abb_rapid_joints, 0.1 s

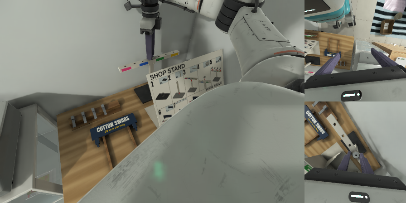R joints 102 56 -97 63 -85 96 -23, 537 -466 245, 0 0 -100, 50 -86 0, 37. L joints 153 39 -112 104 140 -100 60, 329 174 462, 0 0 -100, 0 100 0, 128. Torso joints 390. Base. Head -46 50. Camera 124 -55 575, 45 -46 -76, -72 -70 0
T_ROB_R: MoveAbsJ [102.3,55.5,-97.3,63.4,-85.2,95.5,-22.5], vmax, fine, tool0;
T_ROB_R: g_MoveTo 36.8;
T_ROB_L: MoveAbsJ [152.6,39.2,-111.5,104.4,140.0,-99.8,60.3], vmax, fine, tool0;
T_ROB_L: g_MoveTo 128.0;
Set_torso [389.6];
Set_base [0.0,0.0,0.0];
Set_head [-45.7,49.7];

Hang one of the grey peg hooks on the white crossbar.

T_ROB_R: MoveAbsJ [103.4,54.7,-96.7,65.7,-85.1,96.8,-24.0], vmax, fine, tool0;
